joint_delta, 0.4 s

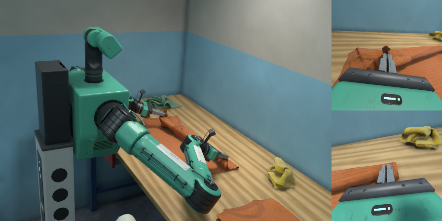R joints 49 55 -71 129 0 -72 78, 598 -229 868, 91 0 -42, 1 -100 2, 3. L joints 40 77 -70 137 -18 -41 89, 524 264 893, 91 -32 -27, -34 -94 -2, 3. Torso joints 550. Base. Camera -392 -1460 1696, 44 82 -37, 89 -45 6

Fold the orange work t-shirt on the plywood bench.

R507496502494551492482497 L529534478480610622418498 B500500500
